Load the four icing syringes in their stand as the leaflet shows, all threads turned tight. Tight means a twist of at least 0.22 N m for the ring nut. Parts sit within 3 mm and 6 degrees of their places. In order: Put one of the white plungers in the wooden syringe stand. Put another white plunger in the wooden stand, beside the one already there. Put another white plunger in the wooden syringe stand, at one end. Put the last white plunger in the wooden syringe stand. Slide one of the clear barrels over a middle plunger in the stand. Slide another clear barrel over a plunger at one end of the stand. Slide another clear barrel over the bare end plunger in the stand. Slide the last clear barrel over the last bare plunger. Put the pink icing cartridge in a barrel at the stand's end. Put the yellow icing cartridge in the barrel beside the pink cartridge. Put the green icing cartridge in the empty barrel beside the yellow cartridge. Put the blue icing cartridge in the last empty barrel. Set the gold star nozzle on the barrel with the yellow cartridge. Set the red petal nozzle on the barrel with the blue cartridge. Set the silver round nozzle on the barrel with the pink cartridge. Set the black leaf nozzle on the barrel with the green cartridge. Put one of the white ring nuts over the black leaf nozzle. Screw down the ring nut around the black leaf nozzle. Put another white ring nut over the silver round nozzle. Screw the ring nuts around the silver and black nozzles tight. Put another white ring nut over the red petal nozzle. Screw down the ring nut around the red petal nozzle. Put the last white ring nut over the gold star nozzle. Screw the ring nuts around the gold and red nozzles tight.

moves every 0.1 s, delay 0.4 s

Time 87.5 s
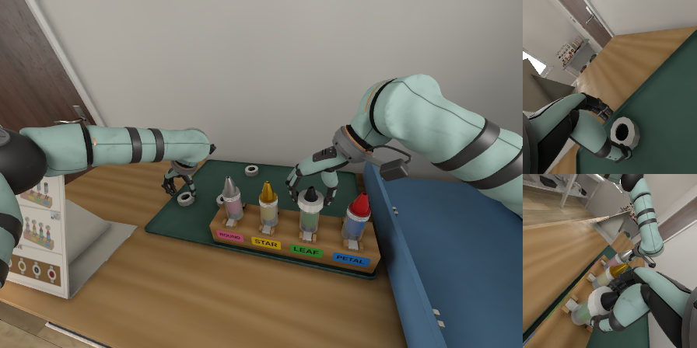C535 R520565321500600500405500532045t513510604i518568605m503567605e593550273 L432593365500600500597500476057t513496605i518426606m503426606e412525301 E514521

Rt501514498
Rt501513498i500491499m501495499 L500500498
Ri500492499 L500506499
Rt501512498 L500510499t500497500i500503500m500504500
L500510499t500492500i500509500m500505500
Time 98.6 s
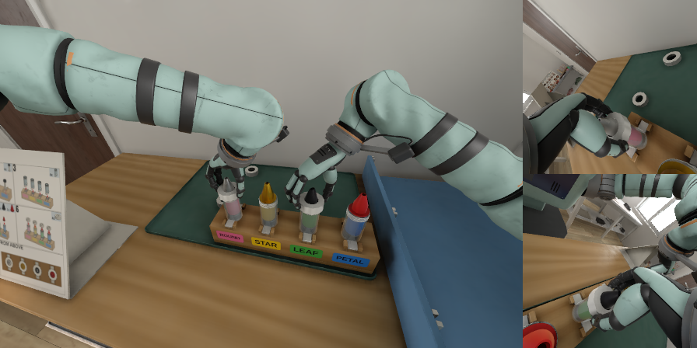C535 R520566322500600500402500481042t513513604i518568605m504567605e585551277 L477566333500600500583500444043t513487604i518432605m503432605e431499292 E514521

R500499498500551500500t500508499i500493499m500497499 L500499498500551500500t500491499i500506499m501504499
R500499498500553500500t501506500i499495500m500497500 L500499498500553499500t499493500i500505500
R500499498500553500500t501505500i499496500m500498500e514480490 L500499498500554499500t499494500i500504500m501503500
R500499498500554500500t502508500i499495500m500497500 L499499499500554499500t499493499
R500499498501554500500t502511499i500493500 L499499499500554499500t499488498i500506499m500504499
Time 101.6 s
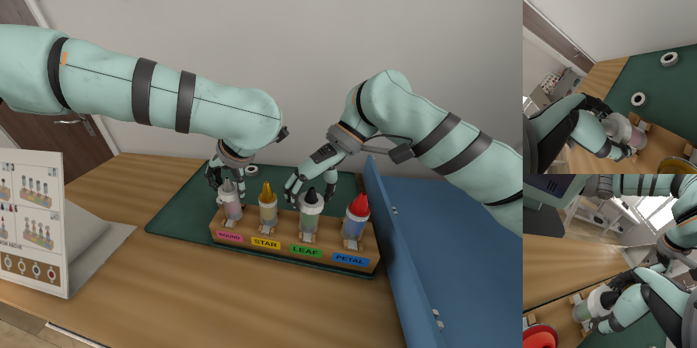C535 R520566321500600500402500481049t513509604i518570605m504570605e585550277 L477566333500600500583500444050t513492605i518430605m503430605e431499291 E514521

Rt503535490i499477495m500489498 Lt501481497i499512498m500506498
Rt502529492i499479496m500491498 Lt502468492i499520496m500510497
Rt502525494i499481496 Lt502468491i499521495m500511497
Rt502519496i500485498m500493499 L499499498t502472493i500519496m501511498
Rt501513498i500489499m500495500 Lt501478496i500516498m501509499
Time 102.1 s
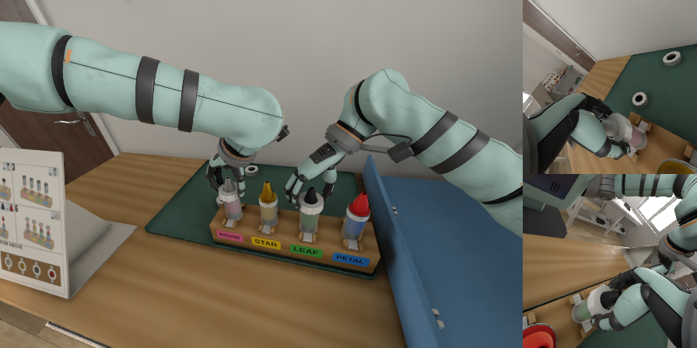C535 R519566321500600500402500481043t513513604i518568605m504567605e585550277 L477566333500600500583500444045t513490605i518433605m503433605e431499291 E514521

Rt501510499i500492499m500497500 Lt500484498i500512499m501507499
Rt501507500i499493500m500498500 Lt500489498i499509499m500506499
Rt501506500i499495500 L500499499t500491499i499507499m500504499
R500499499500510500500t501505500i500496500m500499500 L500499499500510500500t500494499i499504499m500503499
R501499499500531500500t501509499i500494499m500498499e519507491 L500499499500531500500t500495500
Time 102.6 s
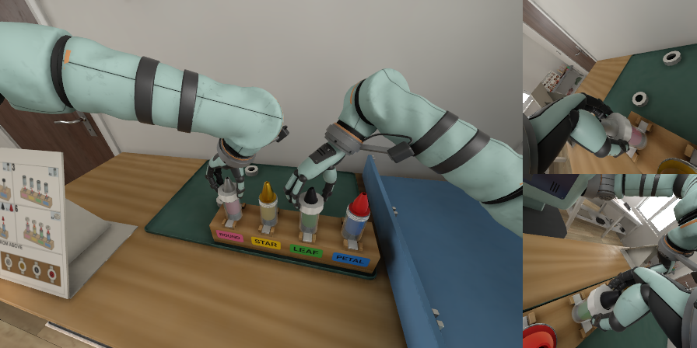C535 R519566321500600500402500481044t512512604i518568605m503567605e585550277 L477566333500600500583500444043t513489605i519434606m504433605e431499291 E514521

R501499499500547500500t501513498i500491499m500497499 L500499499500547500500t500493500
R501499499500553500500t501515498i499490499m500496499 L500499499500553500500t500489499i500507499m500504499
R500499498500554500500t501515498i499489499 L500499499500554499500t500484498i500509499m500505499
R500499498501554500500t501514498e510476491 L499500499500554499500t500482497i500511499m500506499
R500499499501553500500i499490499 L499500500500554499500
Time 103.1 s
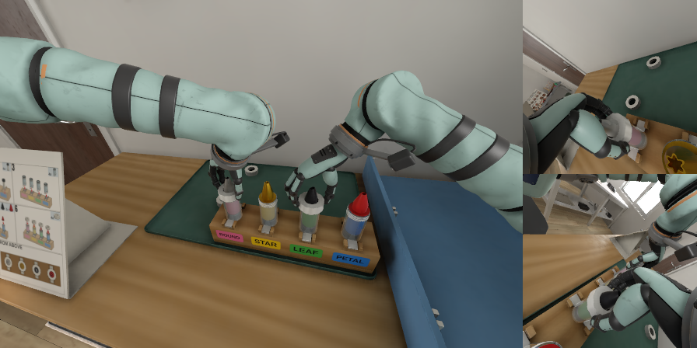C535 R520566321501600500402501522044t512511605i518568605m503567605e592551274 L477566333500600499554500416045t513491605i518433605m503434605e420504293 E514521

R500499499500553500500 L499499500500554499500t500485498i500510499
R500499499500554500500t502513499 L499499499500554499500t500486498i499509499m501505499
R499499499500554500500 L499500500500554499500t500488498i499508499
R499499499500553499500 L500500500500554499500t500489499i499507499
R500499499500553499500 L500499500500554499500t499489499
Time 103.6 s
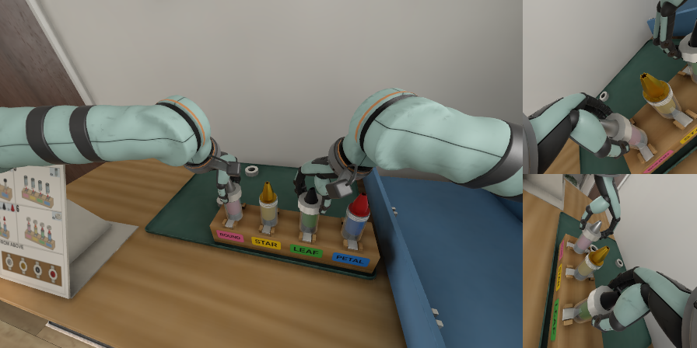C535 R520567321500600499477501597044t512512605i518568605m503567605e595535270 L477567333499600499448499415043t513489604i518434605m503434605e396521290 E514521

R500499499500544499500t502507499i500495500m500498500 L500499500499544499500t499494500i500504500m500502500
R500499499500522499500t500501500i500499500m500499500 L500499500499522499500t500499500i500501500m500501500
R500499499500497499500t500499500i500501500m500501500 L501499500500497499500t500501500i500499500m500499500
R501499498500474499500t500499500i500502500m500502500e526524504 L502499499500474500500t500501500i500498500m500498500
R501499498500458500500t500498500i500502500m500503500 L501499498500459501500t500502500i500498500m500497500
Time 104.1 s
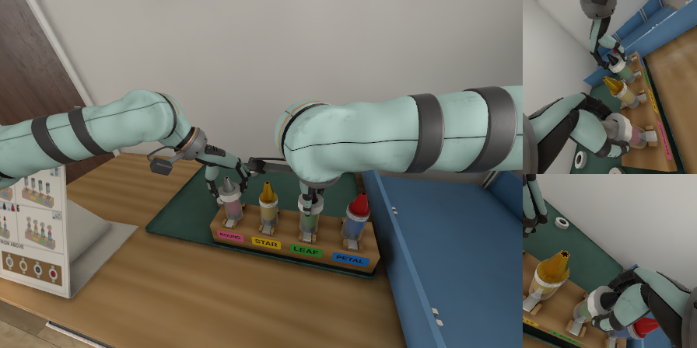C535 R520567322499600500558501581044t511511605i517568605m503567605e574513271 L477567333499600500401499484044t514490604i517433605m503434605e394530292 E514521

R501499498500450500500t500498500i500503500m500503500 L501498498500450500500t500502500i500497500m500497500e500483492
R501499498500446500500t501494500i500504500m500506500 L501498498500446500500t499504500i500495500m500494500
R502498499500445500500t501496500m500504500 L501498498500445500500
R502498500500445501500 L501498499501445500500t499502500
R502499500500444501500 L501498499501445500500
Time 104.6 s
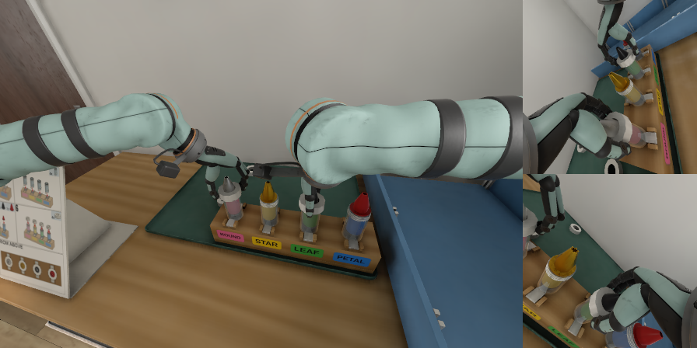C535 R519566321500600500512500599050t511508605i518570605m503570605e587525271 L477567333499600500422499438050t514493605i518430605m503431605e392525288 E514521

R502499500500444501500 L501498498500445501500e546469513
R501499500500445501500 L501498498500445501500
R500499499500445501500 L501497499500445502500
R500499499500445501500e469513517 L500498499500445502500
R499499499501455501500t501504500i500496500m501495501 L500497498500455502500t500495500i500505500m500505500
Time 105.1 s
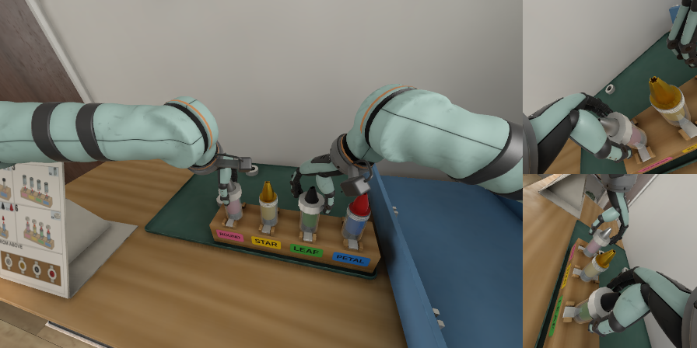C535 R520566321501600499420501560057t512505605i517574605m503574605e596546271 L477567333501600499514499401057t513496605i518426605m503426605e407513292 E514521

R499499499501476500500 L500497498500476501500
R499498498500493499500i500496500m500495500 Lt500495500i500505500m500505500
R499498498t500504500i500495500m500496500 L499498498500499501500t500495500i500504500m500505500
Rt500504500 Lt500495500i500504500m500502500
Rt500504500m500498500 L501499499500500500500t501480497i500513498m500506499
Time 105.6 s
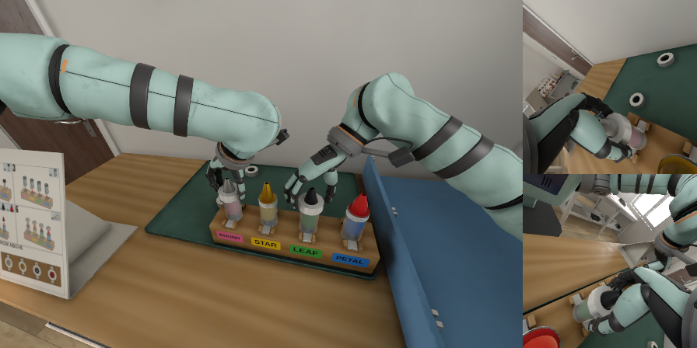C535 R520567321499600500402499481052t513507605i517571605m504571606e585551277 L477567333500600500583500444051t513493605i518430605m503429605e430500292 E514521

Rt501511499i500493499m500496499 Lt502467492i499521496m500510498
R500499499500510500500t502525495i500484497m500492498 L500499499500510500500t502468491
R500499499500532500500t502532491i500479495m500489497 L500499499500532500500t502472493m500511498
R501499499500548500500t502527494i499482497m500491498 L500499498500548500500t502477495i500516497m501509498
R500498499500553500500t502523495i499483497 L500499498500553500500t501483497i500513498m501507499
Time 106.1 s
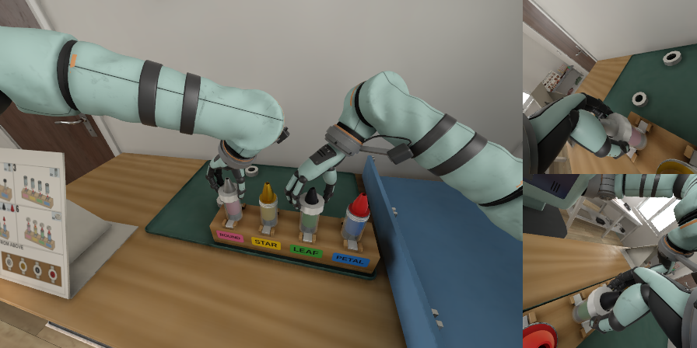C535 R520567322500600500402500481045t513510605i518568605m503567605e584551277 L477567333500600500583500444043t513488604i518433605m503432605e431500292 E514521

R500499499500553500500t502517497i499487498m500493499 L499499499500554499500t500488498i500510499m501505499
R500499499501553500500t502512498i500490499m500494499e509476492 L499499500500554499500t499491499i500507500m500504500
R500499499501554500500t502509499i499493499m500496499 L499499499500553499500t499493500i500506500m500503500
R500499499500554500500t502507500i499494500m501497500 L500499499500554500500t499494500i500505500m500502500
R500499498500553500500t501506500i499496500 L500500499500554500500
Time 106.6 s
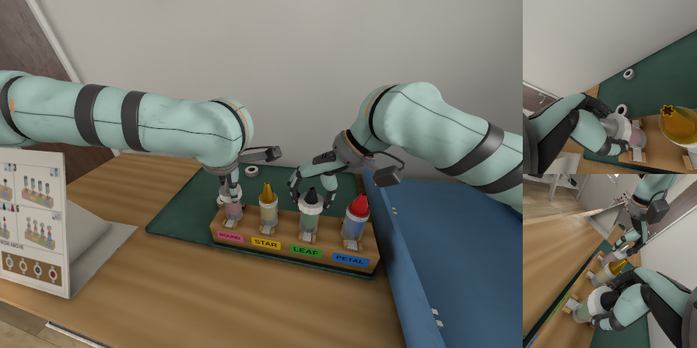C535 R520567322501600499419501559043t512511605i518567605m503566605e597546271 L478567333500600500516500401043t514488605i518433605m503433605e409512293 E514521

R499499498500553500500i500495500 L499500500499554499500t500491499i500506499m501503499
R499499499500554500500t502510499i500493499m500496499 L499499500499554499500t500486498i499508499m501504499
R500499499500554499500t502513499i500491499m500495499 L500499500500554499500t500483497i499510498m500505499
R500499499500543498500t501507500i500495500m500497500 L500499500500544498500t500491499i500506499m500503499
R500499498500521499500t500501500i499500500m500500501 L500499500499522498500t499500500i500501500m500501500
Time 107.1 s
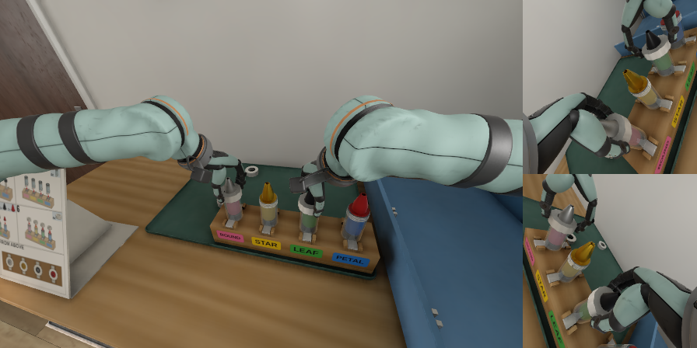C535 R520567322499600500507501600045t512510605i518567605m504566605e589526271 L478567333498600500424499435044t513490605i518433606m503433605e393526289 E514521

R500499498500497499500t500499500i500502500m500501500 L501499499499497500500t500502500i500499500m500499500
R501499497500475500500t501498500i500502500m500502500e525523504 L502499499500474501500t499502500i500498500m500498500e497490493
R501499497499459500500t500498500i500502500m500503500 L501499499500459500500t500502500i500498500m500497500
R501499498500449500500t500497500i500503500m500503500 L501498497500450500500t500503500i500497500m500497500
R501499499500445500500t500496500i500505500m500506500 L501498497500446500500t500504500i500495500m500495500
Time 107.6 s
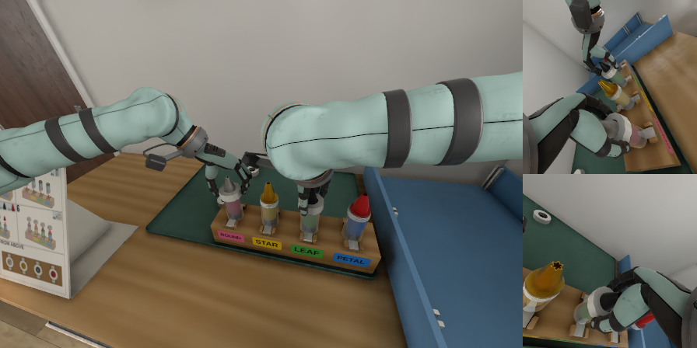C535 R520567322500600500558500581046t512509605i517568605m503567606e574513271 L478567333500600500401500484046t514491605i518432605m503433605e394531292 E514521

R502499499500445500500 L501498498501445500500
R502499499500445501500t501498500 L501498499501445500500
R502499500500445501500 L501498499501445500500e538473514
R501499500500444501500e499537505 L501498499500445501500
R500498499500444501500 L501497499500445501500
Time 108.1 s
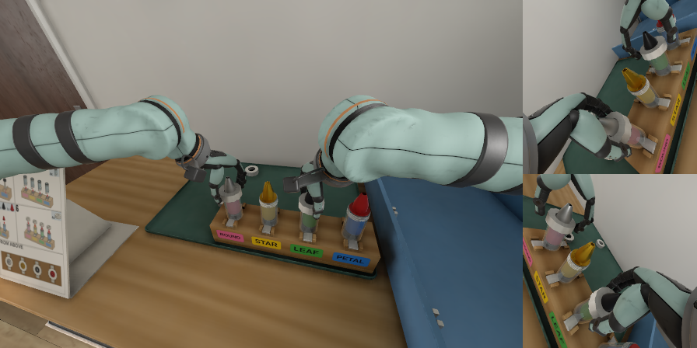C535 R520567321501600500471501596056t512505605i518573606m503573606e594534270 L477567333500600499453499412055t513495605i518427605m503427605e395522289 E514521

R500499499500445501500 L501498499500445502500
R500499500500446501500 L500498498500445502500
R499499499500455501500t500504500i500496500m500495500 L500497498500455502500t499495500i500505500m500505500
R499498499500476500500 L500497498500476501500
Rt500504500i500496500m500495500 Li500505500m500505500
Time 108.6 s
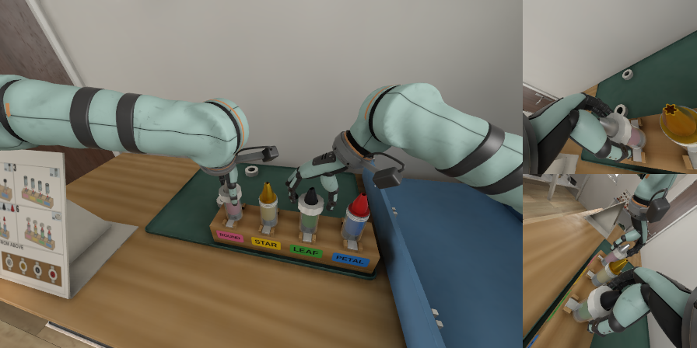C535 R520567322501600500403501522058t513504605i518574605m503574606e592550273 L477567333501600499553499415057t513496605i518426605m503426605e419506294 E514521

Rt500504500i500496500m500495500 Lt500496500i500504500m500504500
Rt500504500i500496500 L500499498500500501500t500496500m500503500
Rt500504500 Lt501488499i500508500m500504500
Rt500511499i500493499m500496499 L501499499500500500500t502474495i499516497m500508498
R500499499500510500500t501524496i500485498m500492498 L500499499500510500500t503466490i499522495m500511497
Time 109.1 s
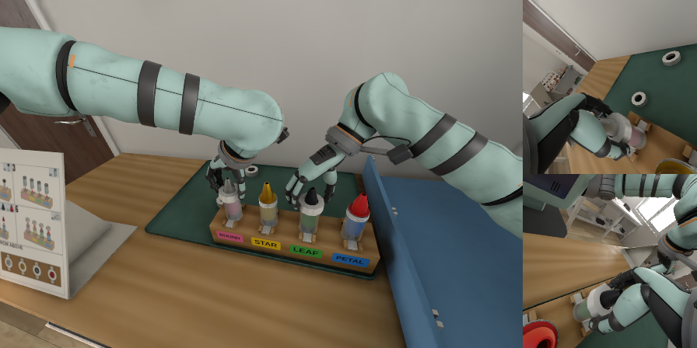C535 R520567322500600500402500481049t513508605i518570605m504568606e585550277 L477567333500600500583500444047t512491605i518431605m503431605e431500292 E514521

R500499499500531500500t502532492i499480496m500489497 L500499499500532500500t502471493i499519496m500510498
R500499498500547500500t502526494i499483497m500491497e528501486 L500499499500548500500t502475494i499518497m501510498
R500499498501553500500t503522495i499484497m500490498 L499499499500553499500t501481497i500514498m501508499
R500499499501554500500t503517497i500488498m500492498 L499499500500553499500t500486498i500510499m501506499
R500498499500554500500t502512498i500491499m501494499e508475492 L499499499500553499500t500490498i500508499m500505499
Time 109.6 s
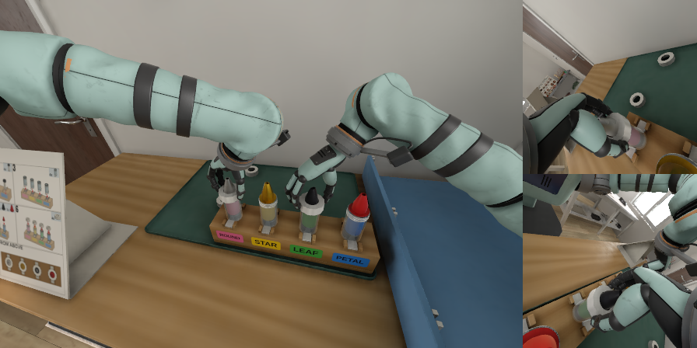C535 R520567322500600499401501512042t512512604i518567605m503566605e589551275 L478567333500600500562500421042t513488605i518433605m503433605e425502293 E514521

R501499499500553500500t502509499i500493499m501496499 L499499499500554500500t499492499i499506499m500504499
R501499498501553500500t501507500i499495500m500497500 L499499499500554500500t499494500i500505500m500503500
R500499498501554500500t501506500i499497500 L499499499500554499500t499492500
R500499498500554500500 L499499500499554499500t500489499i500507500m501504500
R500499498500554500500t502509499i500495499 L500499500499554499500t500485498i499509499m501505499e495514502
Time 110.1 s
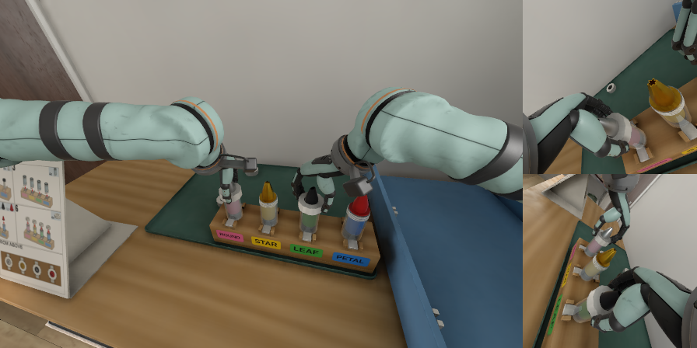C535 R520567322501600499449501586044t512510604i518567605m504565605e597539270 L478567333499600500476499403044t513490604i518433605m503433605e400519291 E514521

R499499498500554499500t502511499i500493499m501496499 L500500500499554498500i499510499m501506499
R500499499500543499500t501506500i500496500m500498500 L500499500500543498500t499492499i500506499m500503499
R499498499501521499500t500500501i500500501m500499500 L501499500500522499500t499500500i500501500m499500500
R500498498500497499500t500499500i500501500m500501500 L501499500500497500500t500501500i500499500m500499500
R501499498500474499500t500498500i500502500m500502500 L502499499500474500500t500502500i500498500m500498500
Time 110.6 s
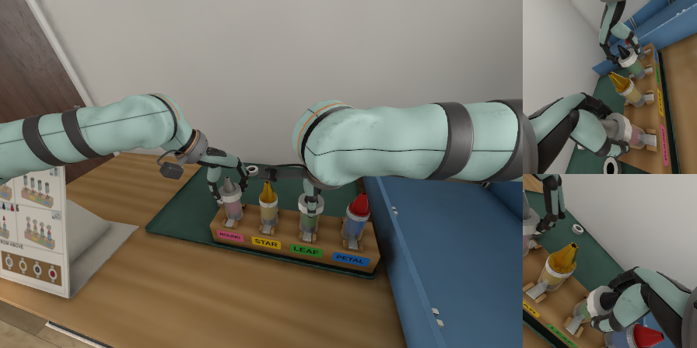C535 R520567321499600500553501585044t512510604i518567605m503566605e579516271 L477567333499600500403499477044t513489605i518433606m504433605e393528290 E514521

R501499498500458500500t500498500i500503500m500503500 L501499498500459500500t500502500i500497500m500497500
R501499498500450500500t500497500i500503500m500503500e544547501 L501498498500451500500t500503500i500497500m500497500
R501499499500447500500t500496500i500505500m500507500 L501497498500447500500t500504500i500495500m500495500
R501499499500445501500t501497500 L501498498500445500500
R501499500500444501500t501499500 L501498499500444500500
